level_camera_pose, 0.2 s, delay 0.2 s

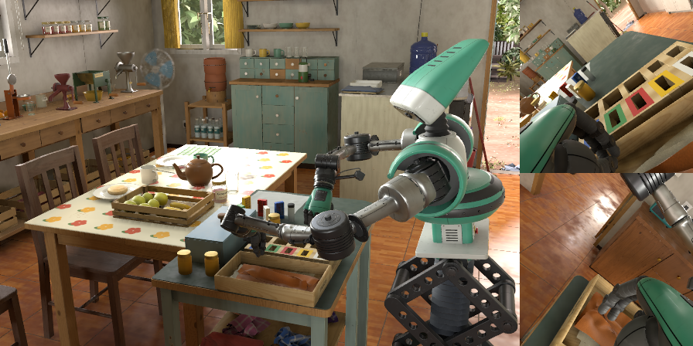R 172 649 1479, -1 100 1, -34 1 -94, 41, tips 15 18 124, 24 75 126, 6 75 126, -10 40 66, -22 39 59. L -20 725 1536, 9 97 21, -36 23 -91, 0, tips 15 -41 124, 24 -51 125, 6 -51 125, -10 -41 62, -21 -40 56. Base. Camera 1594, -1 29 96, 100 2 0
R543662620499600501466501406041t500500500i500500500m500500500r500500500l500500500 L495681634509597521464523409000t500500500i500500500m500500500r500500500l500500500 B500500500

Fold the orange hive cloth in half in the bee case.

Rm500499500r500500499l500500499 L497681629507599514462515409011t500507500i500492501m500492500r500501504l500501503
